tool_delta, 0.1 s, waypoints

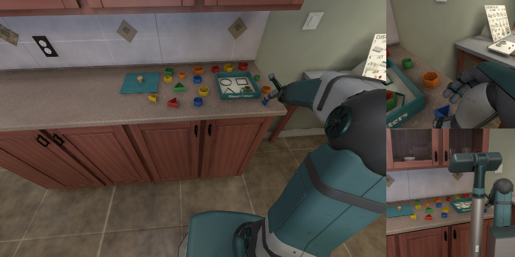R 355 460 584, -31 79 53, 86 0 50, 34, tips 15 22 125, 24 71 125, 6 71 125. Base. Head 6 50. Camera 1426, 0 76 65, 100 0 0

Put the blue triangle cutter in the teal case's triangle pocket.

R482508523500500500499t500500500i500500500m500500500
